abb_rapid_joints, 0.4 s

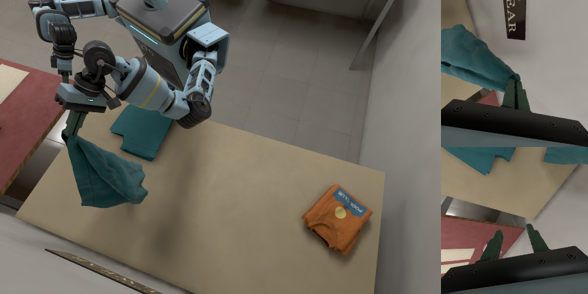R joints 107 33 -76 116 -105 98 -72, 457 -112 403, 50 2 -87, 40 88 25, 50. L joints 111 39 -48 85 57 -102 -62, 569 314 646, 79 3 -62, 62 -6 78, 3. Torso joints 513. Base. Camera 565 853 1239, -32 -32 -89, -66 75 -3
T_ROB_R: MoveAbsJ [107.3,33.2,-76.3,115.8,-105.1,98.0,-72.4], vmax, fine, tool0;
T_ROB_R: g_MoveTo 50.0;
T_ROB_L: MoveAbsJ [111.4,39.3,-47.6,85.1,57.5,-101.5,-61.9], vmax, fine, tool0;
T_ROB_L: g_MoveTo 2.8;
Set_torso [512.5];
Set_base [0.0,0.0,0.0];

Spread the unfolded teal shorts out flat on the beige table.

T_ROB_R: MoveAbsJ [107.3,33.2,-76.3,115.8,-105.1,97.9,-72.4], vmax, fine, tool0;
T_ROB_L: MoveAbsJ [111.6,37.9,-47.4,84.5,57.7,-100.6,-62.5], vmax, fine, tool0;
T_ROB_L: g_MoveTo 2.4;
